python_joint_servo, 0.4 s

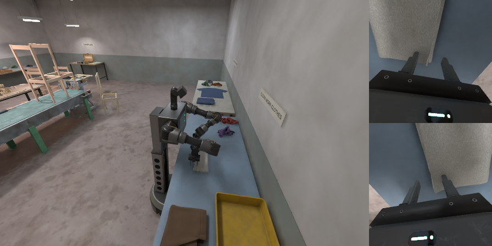R joints 80 5 -124 130 -69 -30 119, 281 -112 44, 0 0 -100, 100 5 0, 54. L joints 81 1 -127 131 -67 -30 -50, 268 106 44, 0 1 -100, -100 -5 0, 57. Torso joints 807. Base. Camera 416 -1231 1180, -18 84 -50, 98 22 2
right.servo_j([1.392, 0.086, -2.158, 2.262, -1.197, -0.515, 2.077])
right.gripper.move(0.054)
left.servo_j([1.414, 0.015, -2.209, 2.281, -1.165, -0.524, -0.879])
left.gripper.move(0.057)
torso.move(0.807)
base.move(0.000, 0.000, 0.000)

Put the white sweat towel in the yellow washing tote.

right.servo_j([1.398, 0.104, -2.148, 2.239, -1.188, -0.497, 2.035])
left.servo_j([1.421, 0.035, -2.199, 2.259, -1.155, -0.505, -0.923])
